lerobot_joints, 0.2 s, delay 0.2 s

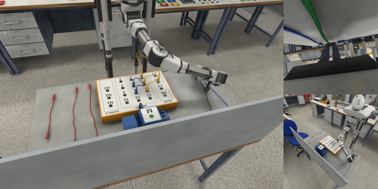R joints -2 83 -101 66 140 -101 65, 562 361 27, -84 -2 -54, 4 -100 -2, 11. Torso joints 602. Base. Camera 1272 -268 746, -63 23 -74, 29 96 5
{"j1.pos": -2.4, "j2.pos": 82.5, "j3.pos": -100.9, "j4.pos": 66.2, "j5.pos": 140.3, "j6.pos": -100.9, "j7.pos": 65.2, "grip.pos": 10, "t1.pos": 602.1, "forward.pos": 0.0, "left.pos": 0.0, "turn_left.pos": 0.0}

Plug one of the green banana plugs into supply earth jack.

{"j1.pos": 7.8, "j2.pos": 92.3, "j3.pos": -99.2, "j4.pos": 78.8, "j5.pos": 133.6, "j6.pos": -99.5, "j7.pos": 64.3, "grip.pos": 0, "t1.pos": 609.9, "forward.pos": -0.1, "left.pos": 0.1, "turn_left.pos": 0.0}
